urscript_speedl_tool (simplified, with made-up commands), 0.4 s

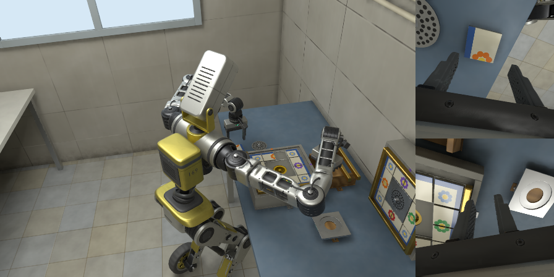R 396 999 1004, 0 100 0, 59 0 -81, 28. L 65 1095 1405, -1 100 0, -97 -1 -24, 74. Base. Camera 1161, -5 61 79, 100 8 0

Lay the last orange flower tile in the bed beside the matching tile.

right: speedl(in_tool([0.000, 0.000, 0.000, 0.00, 0.00, 0.00]), a=5)
right: rq_move(190)
left: speedl(in_tool([0.024, -0.008, 0.069, 0.00, 0.00, 0.00]), a=5)
left: rq_move(84)
set_base([0.000, 0.000, 0.000])
